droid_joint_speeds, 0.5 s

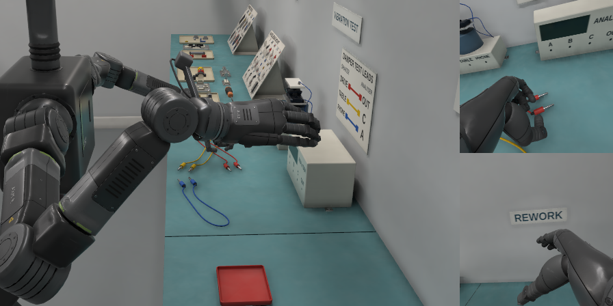R joints 18 72 23 112 -93 59 -134, 453 -377 485, 49 63 -61, 87 -29 39, 96, tips 15 -12 123, 21 106 124, 4 106 125, -13 107 122, -28 104 102. L joints 24 80 -48 66 133 -32 -23, 432 585 60, 11 -40 -91, -96 -28 0, 14, tips 17 -26 107, 17 -68 107, 6 -43 74, -10 -40 66, -21 -39 60. Torso joints 344. Base. Camera 279 -1304 823, 9 92 -37, 100 -9 2

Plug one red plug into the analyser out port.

[0.00, 0.00, 0.00, 0.00, 0.00, 0.00, 0.00, 0.00, 0.000, 0.000, 0.000, 0.000, 0.000, 0.000, 0.000, 0.000, 0.000, 0.000, 0.000, 0.000, 0.000, 0.000, 0.000, 0.09, -0.29, 0.02, -0.36, -0.11, -0.07, -0.10, 0.84, 0.000, 0.000, 0.000, 0.000, 0.000, 0.000, 0.000, 0.000, 0.000, 0.000, 0.000, 0.000, 0.000, 0.000, 0.000, 0.000, 0.000, 0.000, 0.000]
